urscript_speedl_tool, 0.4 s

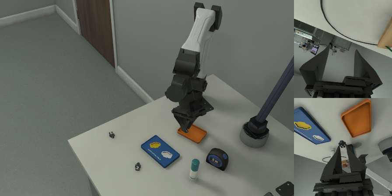R 142 807 744, 24 88 -41, 81 4 58, 19. L 309 765 347, -74 61 -30, 51 21 -83, 75. Camera 1685, 0 67 75, 100 0 0

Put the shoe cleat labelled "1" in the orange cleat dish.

speedl(in_tool([0.041, 0.117, 0.033, 0.11, -0.02, 0.23]), a=5) # right
rq_move(194) # right
speedl(in_tool([0.000, 0.000, 0.000, 0.00, 0.00, 0.00]), a=5) # left
rq_move(0) # left
